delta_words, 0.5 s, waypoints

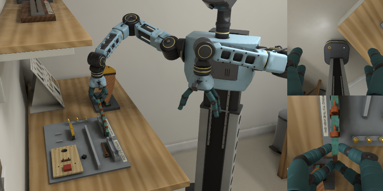R -238 680 1465, -5 99 12, -95 -1 -33, 6, tips 18 -11 130, 19 11 131, -19 5 130, -19 -6 130. L 198 511 1017, 0 100 0, -90 0 43, 112, tips 19 66 131, 19 -66 131, -19 -66 131, -19 66 131. Base. Camera 822, 0 41 91, 100 1 0

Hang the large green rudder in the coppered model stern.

R right 25 up 60 near 71 tipnear 19 tipright 7 close 6t500512495i499480490m500484491r500516491 L tipaway 0 B500500500
